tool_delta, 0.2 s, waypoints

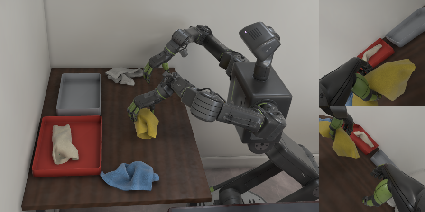R 43 969 1651, -1 100 1, -95 -1 -32, 69, tips 15 5 124, 21 89 125, 4 89 126, -13 90 121, -27 91 108. L -27 1004 1397, -17 99 -2, 98 17 11, 57, tips 14 -2 124, 21 -74 126, 4 -75 125, -13 -73 122, -27 -68 109. Base. Camera 1935, 3 56 83, 100 -6 0

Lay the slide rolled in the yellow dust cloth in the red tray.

R501496498500500500501t500500500i500500500m500499500r500500500l500500500 L500503497500500500485t501483500i500512497m500502499r500503499l500499500 B522500500
